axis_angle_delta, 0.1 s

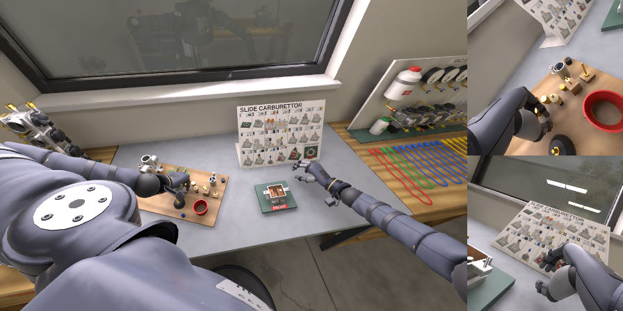R 625 24 47, 12 68 -72, 49 59 64, 23, tips 15 28 124, 23 65 125, 6 66 125, -10 41 66, -22 39 59. L 289 398 28, 0 0 -100, -98 -18 0, 0, tips 15 -37 124, 16 -58 125, 6 -44 68, -10 -41 61, -22 -40 55. Base. Head 32 48. Camera 117 42 632, 56 36 -74, 54 -84 0

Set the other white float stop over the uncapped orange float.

right gripper: 2.3; thumb: 0.0 0.0 0.0; index: 0.0 -0.1 0.0; middle: 0.0 -0.1 0.0; ring: 0.0 0.0 0.0; little: 0.0 0.0 0.0
left position: 0.0 0.0 0.1; thumb: 0.0 -0.3 -0.1; index: 0.0 0.2 -0.1; middle: 0.0 0.0 -0.1; ring: 0.0 0.0 0.0; little: 0.0 0.0 0.0
base: 0.0 0.0 0.0
